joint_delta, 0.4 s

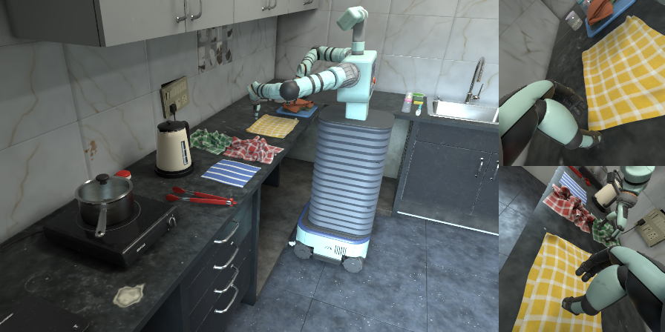R joints 81 52 -84 128 71 -57 58, 361 -17 969, 0 -1 -100, 46 89 -1, 36, tips 12 15 105, 18 64 105, 3 64 106. L joints 61 67 -66 96 117 -53 -22, 499 213 931, 0 0 -100, -39 92 0, 36, tips 13 -15 105, 18 -63 105, 4 -64 105. Torso joints 289. Base. Camera -186 2037 1597, 33 -83 -45, -93 -38 2

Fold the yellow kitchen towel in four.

R515391496415511514452501t500500500i500500500m500500500 L505439507422531466437501t500500500i500500500m500501500 B500500500
